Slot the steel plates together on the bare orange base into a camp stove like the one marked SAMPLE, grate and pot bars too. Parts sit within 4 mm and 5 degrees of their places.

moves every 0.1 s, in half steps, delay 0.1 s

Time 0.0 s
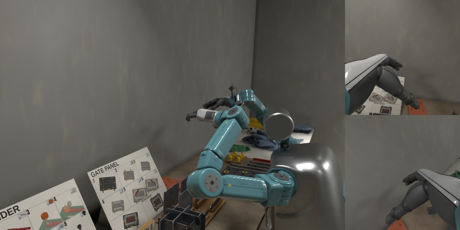C510 R547563654412547493488494599096t515488623i521606624m504606625e634578680 L533565569493549587595530490096t515512623i521394624m504394625e528598481

hold
R502496499 L500496500
R502488499e489502500 L502488499e500494504
R504476498e482500499 L504478498e501486508
R504466498501500502500e483492496 L504468498e505476507
R502460499e489482494 L504460498501500502500e508468503
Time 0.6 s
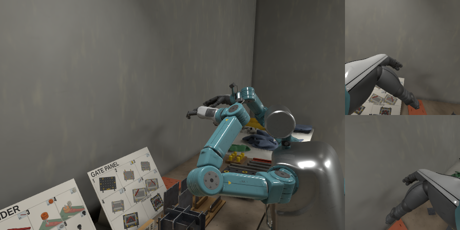C510 R548558654412547493488494599096t515488623i521606624m504606625e631578679 L534560569493549587595530490096t515512623i521394624m504394625e529595482

R502452499e487476490 L502452499e509462505
R501446497e486472487 L502446499e508460509
R500448500e491470489 L500450500e509460507
R500452500e495468489 L500452500e512460502
R500452500e498466490 L500452500e511458500
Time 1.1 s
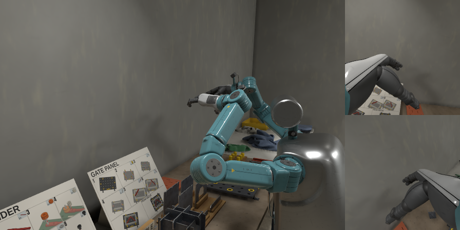C510 R548545653412547493488493599096t515488623i521606624m504606625e629570676 L534547569493549587595531490096t515512623i521394624m504394625e531584484

R500458500e498468490 L500456500e511462500
R500458500e498470490 L500458500e511464500
R500458500e500468489 L500456500e511462500
R500462500e499470492 L500462500e509466501
R498462501e498470490 L498462501e509466501
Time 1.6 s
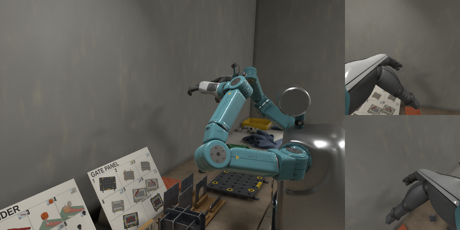C510 R548534653412547493488493599096t515488623i521606624m504606625e628562673 L535535569493549587595531490096t515512623i521394624m504394625e534574484

R498460501e498468490 L498460501e509464501
R500460500e498470490 L500462500e509466501
R500456500e497468488 L500458500e510462502
R498456501e497466488 L500454500e508462503
R498462501e498470490 L500460500e510464502
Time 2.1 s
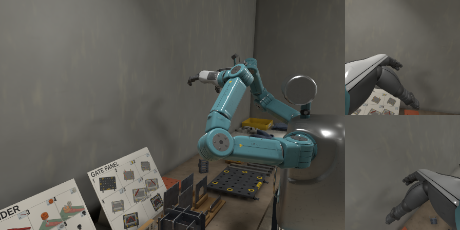C510 R548522654412547493488493599096t515488623i521606624m504606625e628553671 L534524569493549587595531490096t515512623i521394624m504394625e536564484

R498462501e496470491 L498460501e507464501
R498462501e496472491 L498464501e507466501
R500464500e493474490 L498466501e506470504
R498464501e493474490 L498462501e506468504
R498460501500500500500e493470488 L498458501e509462505
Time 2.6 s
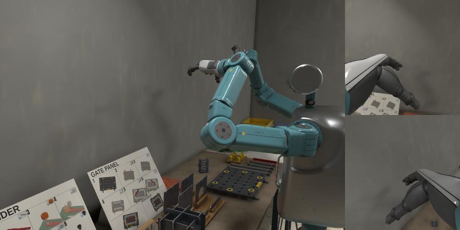C510 R547513654412547493488493599096t515488623i521606624m504606625e627546668 L534514569493549587595531490096t515512623i521394624m504394625e538556485

R498460501e490472487 L498460501499500498500e506464504
R498466501e490478487 L498466501e506468504
R498476501e488486488 L498474501e504478505
R498486501e486498488 L498484501
Re485508489
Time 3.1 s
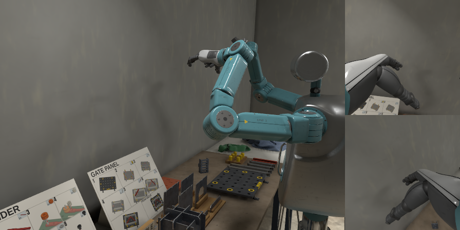C510 R547505654412547493488494599096t515488623i521606624m504606625e624541665 L534506569493549587595530490096t515512623i521394624m504394625e539549486

L498500501
R498498501
R500496500500500500500
R502498499
hold
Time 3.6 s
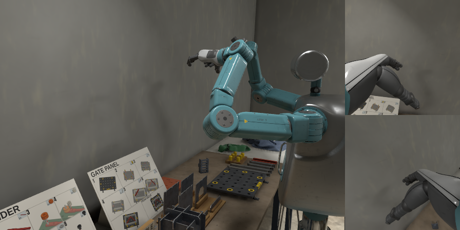C510 R547505654412547493488494599096t515488623i521606624m504606625e623542664 L533506569493549587595530490096t515512623i521394624m504394625e539549486

B500500503
B499500512
B498499524
B497498535
B496498545
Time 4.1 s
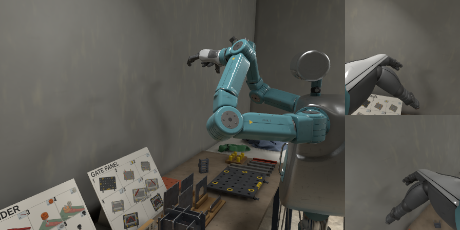C510 R541505647413547487482494598096t515488623i521606624m504606625e616542662 L533506561487549586595530497096t515512623i521394624m504394625e545549478

B496498554
B495497562
B495497569
B494497573
B494497575
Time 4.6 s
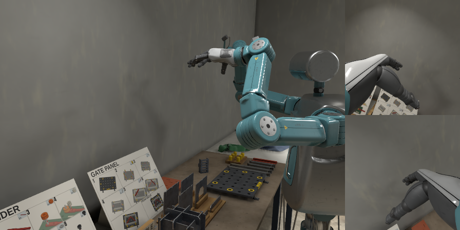C510 R523505617419547466458494591096t515488623i521606624m504606625e592542650 L536506532467549581593530520096t515512623i521394624m504394625e568549454

B494496576
B494496575
B494497572
B495497568
B495497561
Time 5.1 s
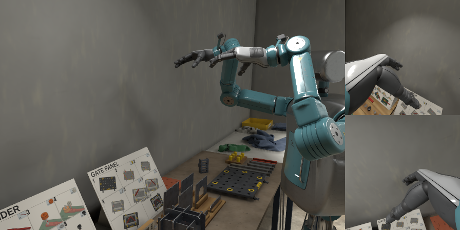C510 R513505578431547445435494575096t515488623i521606624m504606625e570542629 L549506501446549568584530545096t515512623i521394624m504394625e601549435

B496498553
B497499544
B498499533
B498499522
B499499510
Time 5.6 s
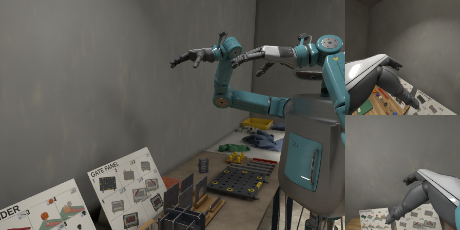C510 R512505556441547435424494565096t515488623i521606624m504606625e560542616 L560506485436549559576530558096t515512623i521394624m504394625e621549428

hold
hold
hold
hold
hold
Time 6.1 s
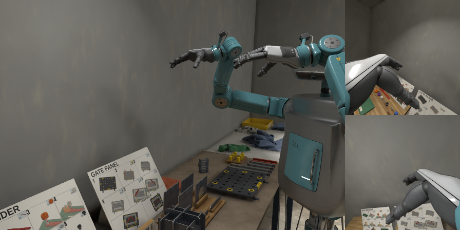C510 R512505556441547435424494564096t515488623i521606624m504606625e560542616 L560506485436549559576530558096t515512623i521394624m504394625e621549428

hold
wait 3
R498502501502500499500
R494510502506500499500
R492518506510498498500
R489526509515496496500
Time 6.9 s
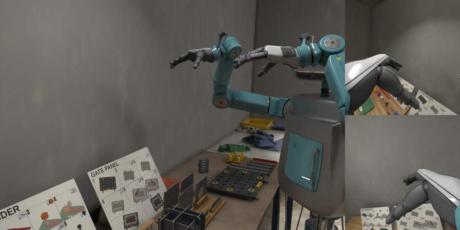C510 R511506557441549436424492564096t515488623i521606624m504606625e560543616 L560506485436549559576530558096t515512623i521394624m504394625e621549428

R484534513522496495500e499518507
R480544515528496495500e498524505
R479554518532494493500e499520509
R477562523537490491500e501524517
R477570527541488489500e501526517
